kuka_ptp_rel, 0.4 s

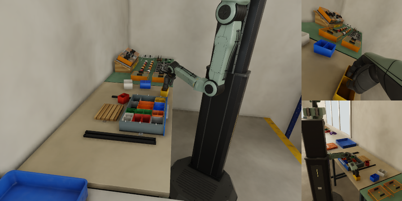R joints 104 -4 107 -25 -71 57, -100 -455 62, 5 -20 -98, -91 -40 3, 10, tips 19 41 149, 31 71 150, 8 71 150, -13 49 79. Torso joints 752. Base. Camera 1176 304 653, -74 -52 -43, -59 81 4

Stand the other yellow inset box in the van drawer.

PTP_REL {A1 -0.02, A2 -0.06, A3 -1.09, A4 -0.19, A5 1.04, A6 0.53}
GRIP(9.8)
